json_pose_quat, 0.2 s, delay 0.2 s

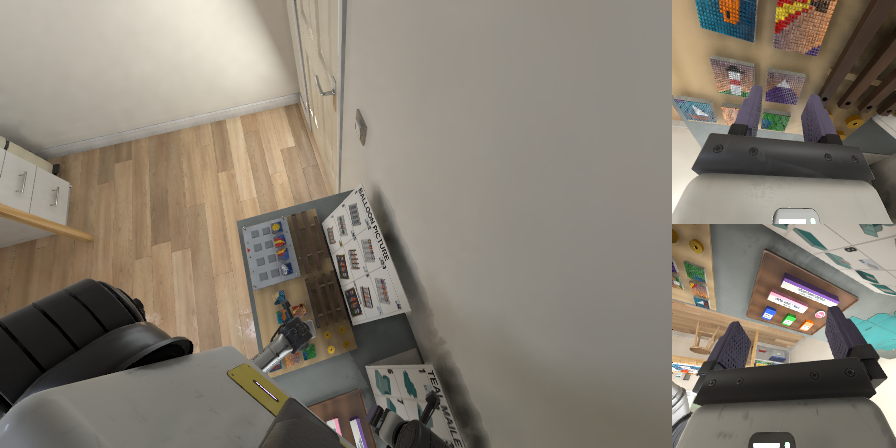R 74 -211 1077, -20 7 -98, -7 -100 -6, 94. L 109 102 872, 0 0 -100, 80 -60 0, 50. Base. Camera 207 31 1794, 30 20 -93, 56 -83 0
{"right": {"position": [0.074, -0.211, 1.077], "rotation": [0.033, -0.994, 0.031, 0.104], "gripper": 0.094}, "left": {"position": [0.109, 0.102, 0.872], "rotation": [0.001, 0.895, 0.446, 0.000], "gripper": 0.050}, "base": [0.000, 0.000, 0.000]}

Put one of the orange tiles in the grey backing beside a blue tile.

{"right": {"position": [0.074, -0.210, 1.077]}, "left": {"position": [0.109, 0.104, 0.853], "rotation": [0.001, 0.891, 0.453, 0.000]}}
